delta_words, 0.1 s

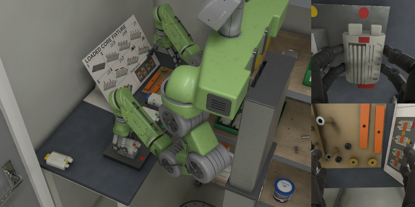R 16 1213 1534, 0 100 0, -89 0 45, 126, tips 18 -74 147, 18 74 147, -18 74 146, -18 -74 147. L -144 1278 1064, 0 100 -1, -44 0 -90, 55, tips 18 36 146, 18 -36 146, -18 -36 146, -18 36 146. Base. Camera 1355, -1 70 71, 100 2 0

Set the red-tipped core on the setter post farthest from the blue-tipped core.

R right 0t500500500i500500500m500500500r500501500 L right 1 down 5 tipaway 0 close 15t500473492i500537487m500537487r500463487 B500500500
